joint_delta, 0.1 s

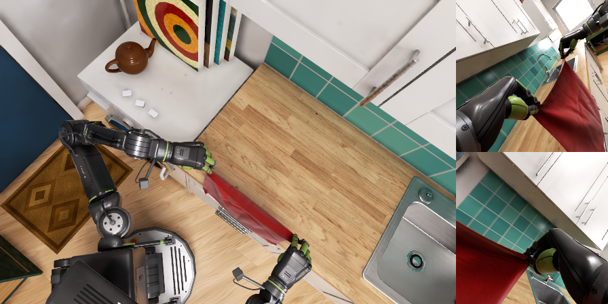R joints 99 24 -78 98 35 -37 62, 574 95 1191, 57 51 -64, 47 43 77, 0, tips 14 40 124, 26 48 125, 3 46 125, -10 43 56, -22 42 51. L joints 86 112 -40 133 105 -51 19, 341 341 1195, 57 -14 -81, -79 20 -58, 0, tips 15 -40 125, 24 -48 125, 6 -49 126, -10 -43 56, -22 -42 51. Torso joints 352. Camera 279 129 2083, 14 28 -95, 98 -14 10

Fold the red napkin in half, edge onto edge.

R498466494458477505509500t503518493i495491496m502493496r500500500l501499501 L490491479473483516482500t500488496i498504498m499505497r500500500l500500500
